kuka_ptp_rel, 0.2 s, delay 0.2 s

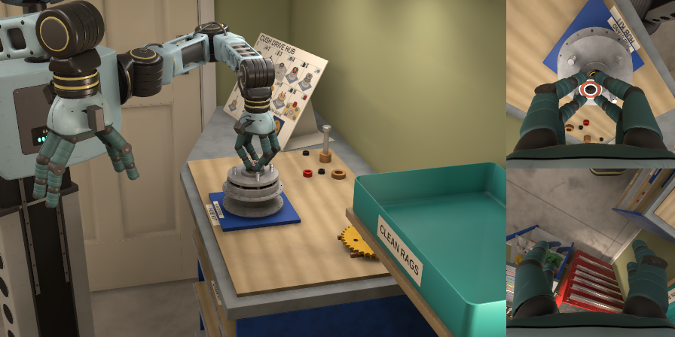R joints 132 17 -126 49 -47 102 114, 560 -191 372, 0 0 -100, 0 100 0, 112, tips 19 -66 131, 19 66 131, -19 66 131, -19 -66 131. L joints 79 109 -77 135 -86 89 -138, 299 396 140, 0 0 -100, -96 -27 0, 7, tips 19 11 130, 19 -12 130, -19 -13 130, -19 13 130. Torso joints 717. Base. Camera 1361 -612 785, -66 62 -41, 68 73 0

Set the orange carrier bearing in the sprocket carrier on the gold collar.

L: PTP_REL {A1 -0.16, A2 0.24, A3 -0.11, A4 0.94, A5 -0.13, A6 -0.31, A7 0.70}
L: GRIP(0.5)
L: SET_ring({ring_x 0.0, ring_y 0.0, ring_z -1.0})
